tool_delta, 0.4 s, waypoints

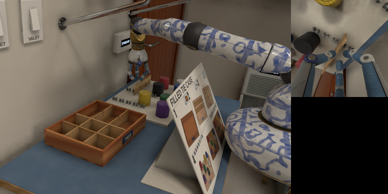R 5 423 1246, 7 98 17, -92 0 39, 21, tips 0 -18 146, 16 9 146, -16 10 147. Base. Camera 1337, 4 39 92, 100 -10 0

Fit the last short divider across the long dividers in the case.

R506501531500499499501t500500500i500500500m500500500 B500500500
